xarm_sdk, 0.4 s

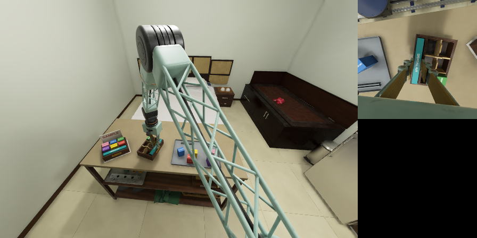R 700 464 882, 0 0 -100, 28 96 0, 26. Camera 66 217 1665, 79 7 -61, 8 -100 0
arm.set_servo_cartesian([700.5, 463.7, 882.1, 180.0, 0.2, 163.6])
arm.set_gripper_position(126)

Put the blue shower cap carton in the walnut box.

arm.set_servo_cartesian([700.0, 458.3, 910.4, 180.0, 0.2, 162.2])
